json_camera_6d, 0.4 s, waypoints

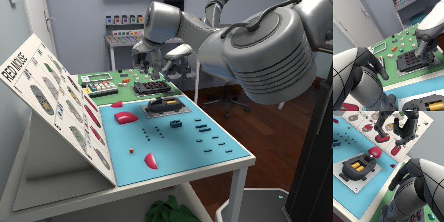R 31 -117 937, -11 94 32, -86 7 -51, 20, tips 16 26 122, 17 76 123, 7 47 80, -11 43 71. L -56 -118 797, 2 81 58, 56 47 -68, 20, tips 15 -25 122, 17 -74 123, 7 -47 80, -10 -43 71. Base. Camera 363, 0 -90 -44
{"right": {"position": [0.031, -0.117, 0.937], "rotation": [0.505, 0.328, -0.798, -0.856, 0.069, -0.513], "gripper": 0.020, "thumb": [0.016, 0.026, 0.122], "index": [0.017, 0.076, 0.123], "middle": [0.007, 0.047, 0.080], "ring": [-0.011, 0.043, 0.071]}, "left": {"position": [-0.056, -0.118, 0.797], "rotation": [0.826, -0.343, 0.448, 0.564, 0.473, -0.677], "gripper": 0.020, "thumb": [0.015, -0.025, 0.122], "index": [0.017, -0.074, 0.123], "middle": [0.007, -0.047, 0.080], "ring": [-0.010, -0.043, 0.071]}, "base": [0.000, 0.000, 0.000]}

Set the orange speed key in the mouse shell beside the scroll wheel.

{"right": {"position": [0.030, -0.116, 0.937], "rotation": [0.505, 0.329, -0.798, -0.856, 0.069, -0.513], "gripper": 0.020, "thumb": [0.015, 0.025, 0.122], "index": [0.017, 0.076, 0.124], "middle": [0.006, 0.047, 0.081], "ring": [-0.011, 0.043, 0.071]}, "left": {"position": [-0.067, -0.104, 0.709], "rotation": [0.220, -0.528, 0.820, 0.968, 0.223, -0.116], "gripper": 0.011, "thumb": [0.017, -0.030, 0.122], "index": [0.019, -0.067, 0.124], "middle": [0.007, -0.047, 0.079], "ring": [-0.010, -0.044, 0.071]}, "base": [0.000, 0.000, 0.000]}
